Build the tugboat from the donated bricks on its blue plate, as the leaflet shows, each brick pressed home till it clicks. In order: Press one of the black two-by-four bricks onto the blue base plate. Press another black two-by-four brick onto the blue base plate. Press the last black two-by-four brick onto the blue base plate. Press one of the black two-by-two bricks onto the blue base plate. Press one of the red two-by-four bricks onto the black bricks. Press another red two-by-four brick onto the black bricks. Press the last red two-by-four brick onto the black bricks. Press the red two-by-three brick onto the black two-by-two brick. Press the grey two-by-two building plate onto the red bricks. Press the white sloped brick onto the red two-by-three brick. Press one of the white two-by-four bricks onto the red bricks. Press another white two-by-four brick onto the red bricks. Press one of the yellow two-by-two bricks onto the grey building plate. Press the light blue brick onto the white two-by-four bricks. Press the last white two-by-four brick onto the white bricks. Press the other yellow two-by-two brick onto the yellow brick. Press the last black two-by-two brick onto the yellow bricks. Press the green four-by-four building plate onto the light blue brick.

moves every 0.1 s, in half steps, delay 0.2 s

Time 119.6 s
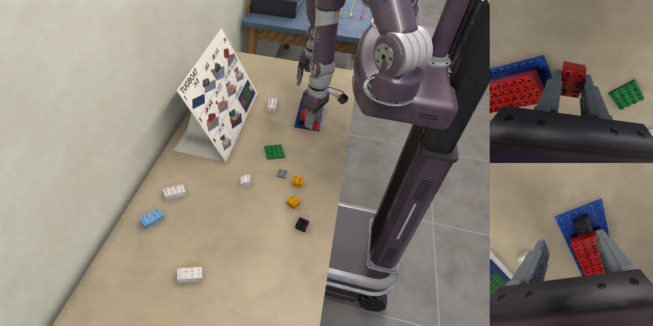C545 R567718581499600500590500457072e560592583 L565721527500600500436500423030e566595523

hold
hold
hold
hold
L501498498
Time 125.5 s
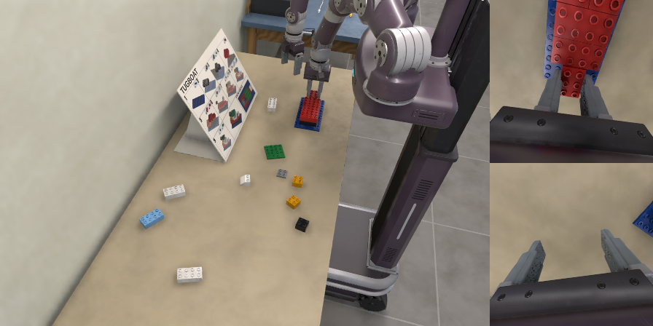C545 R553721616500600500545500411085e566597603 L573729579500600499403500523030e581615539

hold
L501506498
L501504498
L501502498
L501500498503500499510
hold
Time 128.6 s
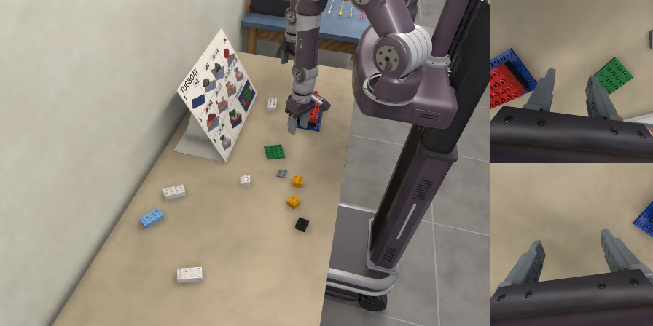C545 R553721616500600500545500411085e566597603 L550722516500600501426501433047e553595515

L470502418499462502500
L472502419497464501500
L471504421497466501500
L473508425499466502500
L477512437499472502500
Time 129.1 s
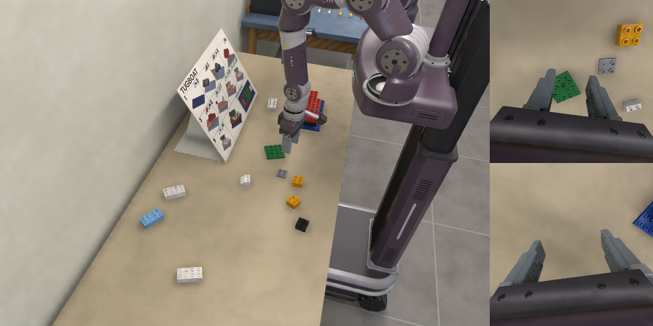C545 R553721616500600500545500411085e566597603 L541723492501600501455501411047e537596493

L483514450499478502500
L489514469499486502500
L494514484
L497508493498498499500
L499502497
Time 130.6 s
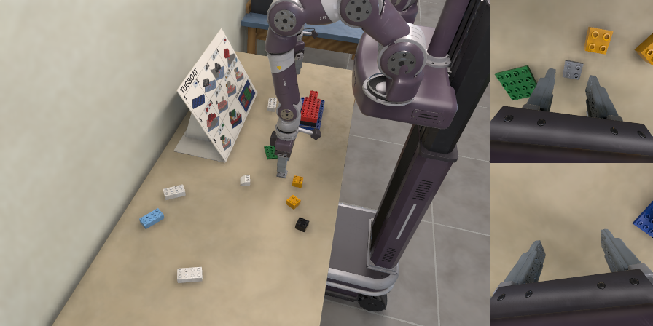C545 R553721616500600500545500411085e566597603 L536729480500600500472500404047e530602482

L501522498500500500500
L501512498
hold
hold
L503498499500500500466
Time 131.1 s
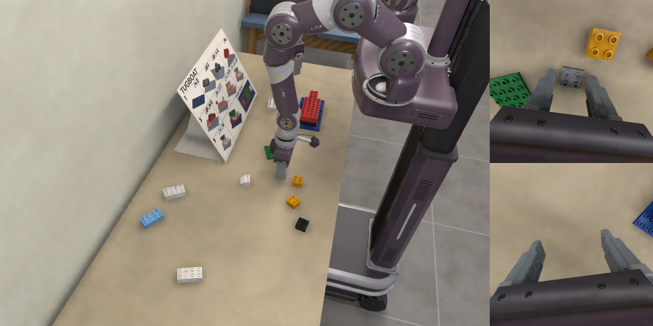C545 R553721616500600500545500411085e566597603 L536736480500600500472500404047e529609482

hold
L501500498
hold
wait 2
L501486498
L502468501
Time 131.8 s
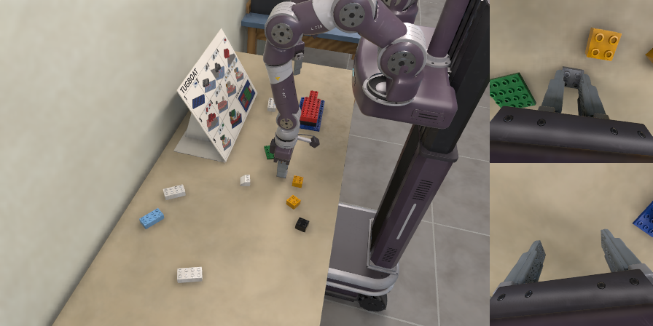C545 R553721616500600500545500411085e566597603 L536736480500600500472500404025e529609482

L506452509
L511444519
L521448545
L531456569
L538466583500498500500
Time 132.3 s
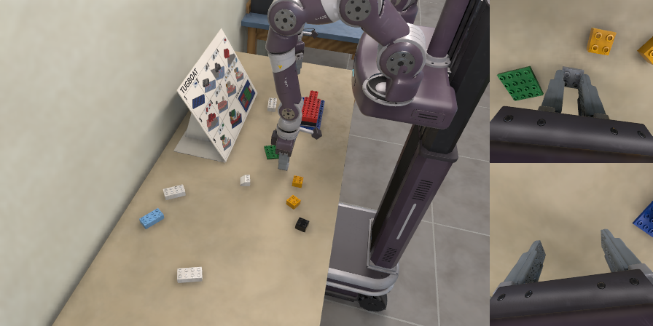C545 R553721616500600500545500411085e566597603 L537727482500600500472500404025e531600484

L541476587
L541484590
L540488591
L540492591503498499500
L541494590
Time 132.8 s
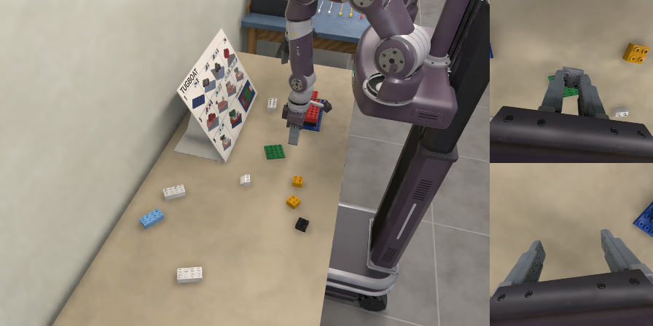C545 R553721616500600500545500411085e566597603 L547719504499600499473499404025e545592506

L540496591501498498500
L538498590
L536500584
L531500576
L527504568502498501500
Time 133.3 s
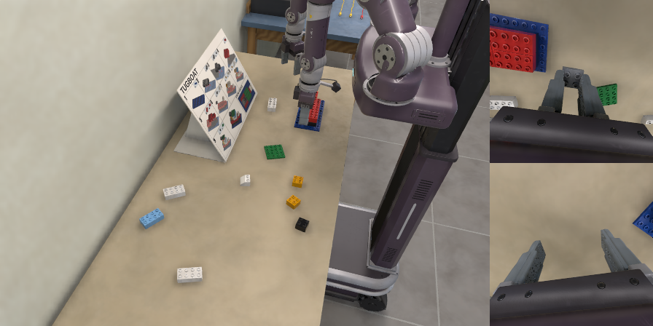C545 R553721616500600500545500411085e566597603 L558717529500600499475499403025e561591523

L523510556
L518514538
L511516519
L506510506
hold
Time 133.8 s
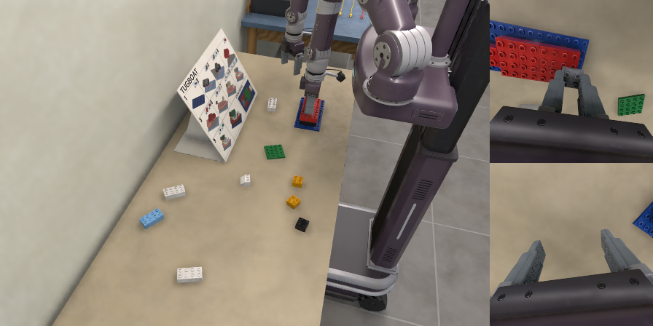C545 R553721616500600500545500411085e566597603 L565720545500600500476500403025e570594531

L501500498
hold
hold
hold
L499504497
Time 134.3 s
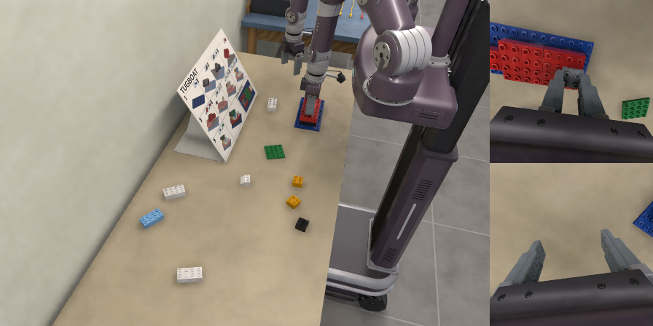C545 R553721616500600500545500411085e566597603 L565721546500600500476500403025e571596532

L501510496
L502512497
L501508498
hold
L501500498
hold
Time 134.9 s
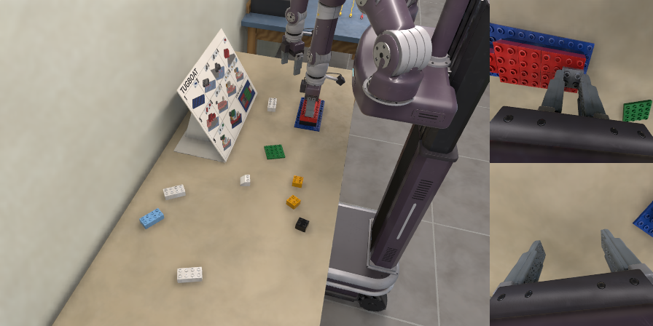C545 R553721616500600500545500411085e566597603 L565724546500600500476500403025e570598532

hold
L501506498
L501510498
L501512498
L501512498
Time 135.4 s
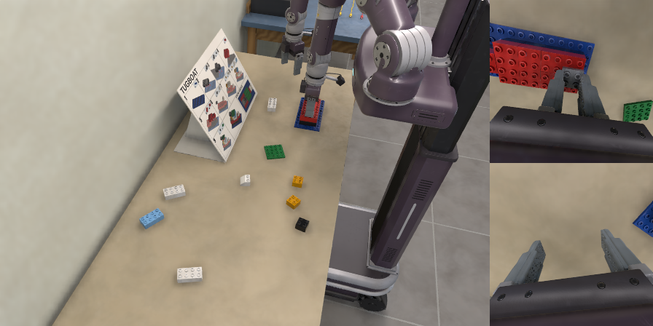C545 R553721616500600500545500411085e566597603 L565724546500600500476500403025e570598532

hold
hold
L501506498
L501504498
L501502498
L501500498500500500510
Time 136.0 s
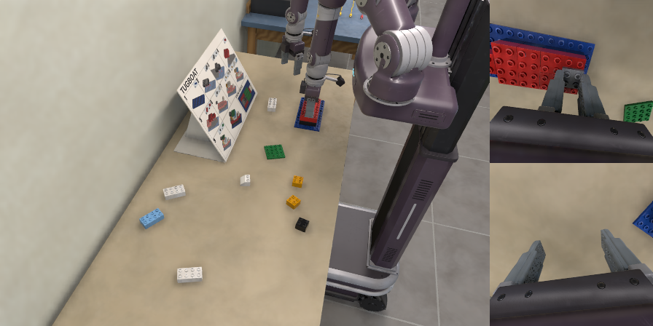C545 R553721616500600500545500411085e566597603 L565725546500600500476500403025e570599533

hold
hold
hold
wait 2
L499482494
L493468488
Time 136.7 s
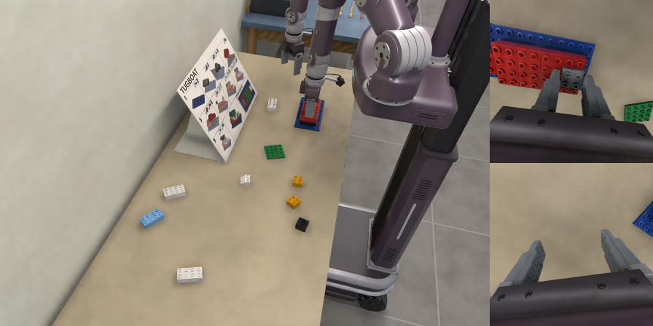C545 R553721616500600500545500411085e566597603 L565725546500600500476500403035e570599533

L478470468500496500500
L460478445500494500519
L445488427500494500500
L438496420500492500500
L435500416500492500500
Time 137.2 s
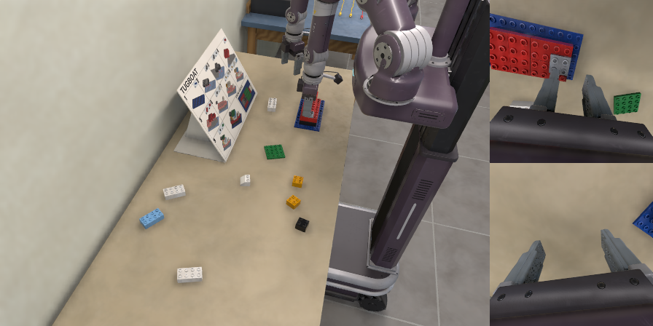C545 R553721616500600500545500411085e566597603 L560719540500600500478500402052e565593528

L435502416500492500500
L433502417499492502500
L433502417499492502500
L433500417497492501500
L432500419499492502500
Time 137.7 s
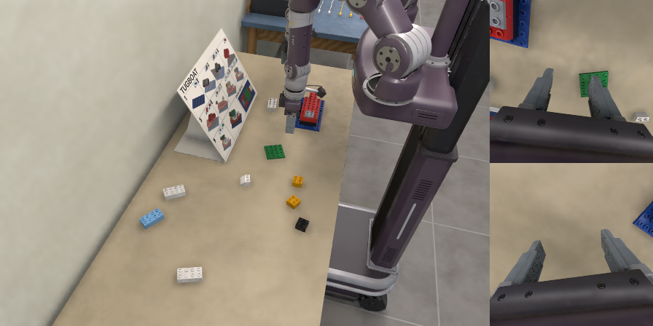C545 R553721616500600500545500411085e566597603 L541720515500600501486501401054e544593508

L432502419500490500500
L432504419500490500500
L430504417500492500500
L430504417500492500500
L431504420500492500500
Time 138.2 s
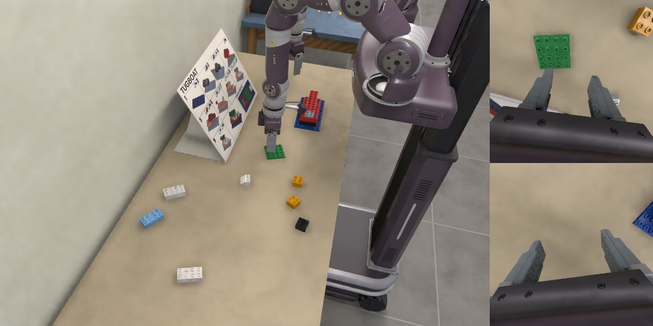C545 R553721616500600500545500411085e566597603 L525721495500600500493500400054e532594491

L434508425502492501500
L447512436
L461516450499496502500
L476516467
L489516483
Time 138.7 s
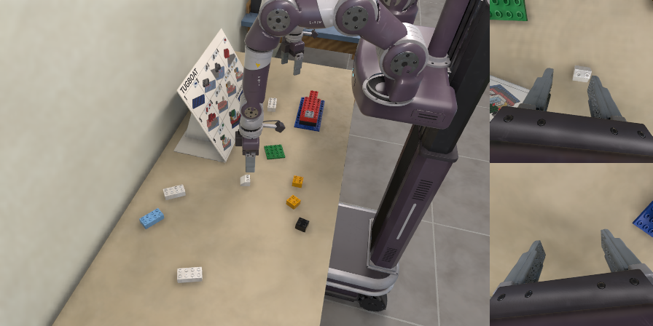C545 R553721616500600500545500411085e566597603 L508723474500600501499501400054e524598472

hold
L501502498
hold
hold
hold
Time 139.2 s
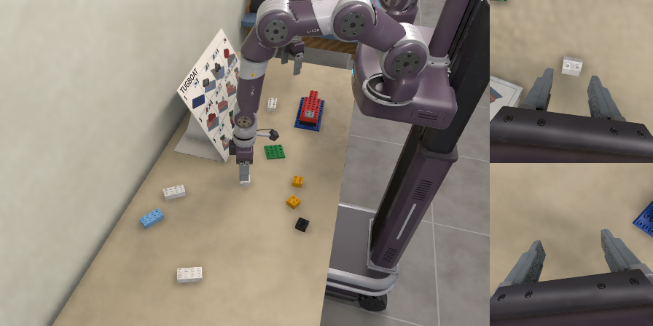C545 R553721616500600500545500411085e566597603 L505726470500600500501500400054e522601469

hold
hold
L502498501
hold
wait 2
L501516498500498500500
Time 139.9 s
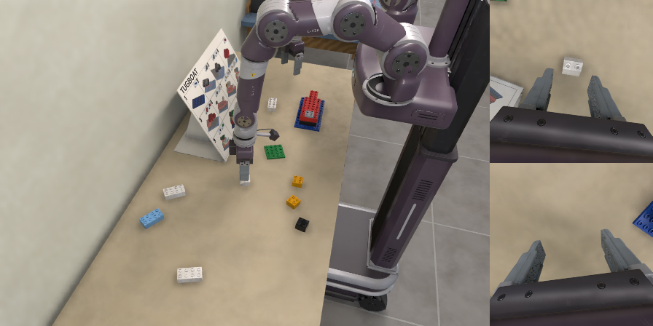C545 R553721616500600500545500411085e566597603 L505726470500600500501500400054e522601469

L500534500
L500540500
L501534498
L503522499
L503510499500500500466
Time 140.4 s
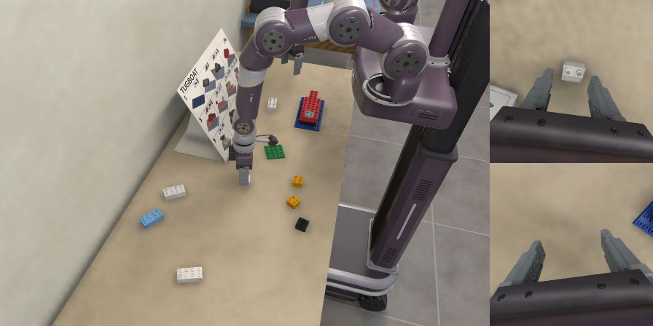C545 R553721616500600500545500411085e566597603 L504733470500600500502500400054e521607469

L501504498
L501502498
hold
hold
hold
hold
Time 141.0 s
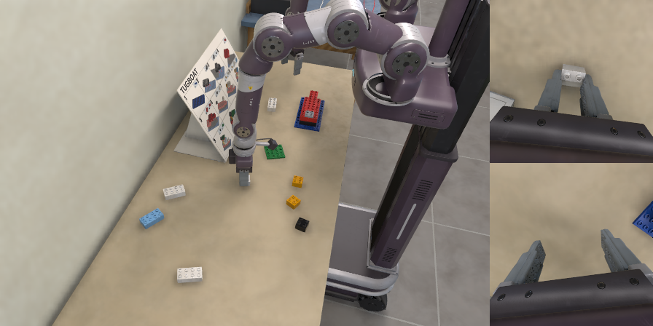C545 R553721616500600500545500411085e566597603 L504736470500600500502500400030e521611469

L501484498
L503466502
L510450514500494500500
L522446529500488500500
L535452552500482500500
L548462575500474500500
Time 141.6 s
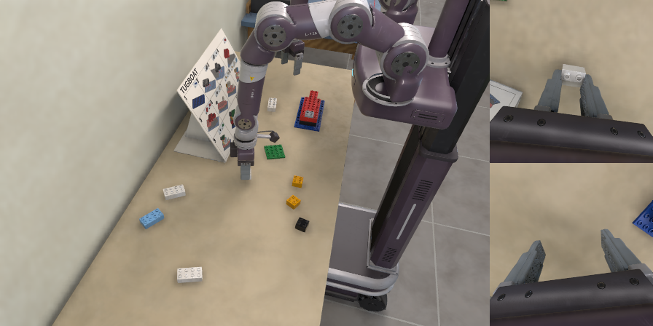C545 R553721616500600500545500411085e566597603 L506728472500600500505500400030e522604470

L557470588500470500500
L560476590501470498500
L560480590501468498500
Re499502502 L559484592500468500500e553486579
L557486591500468500500e561492574
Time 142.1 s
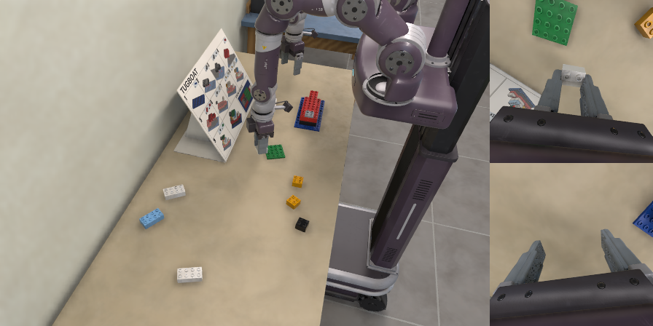C545 R553721616500600500545500411085e566597603 L521719496500600500532500405030e531593492

L557488591498468499500
L556488593498468499500
L555492594500468500500
L554494596500468500500
L556494597500468500500
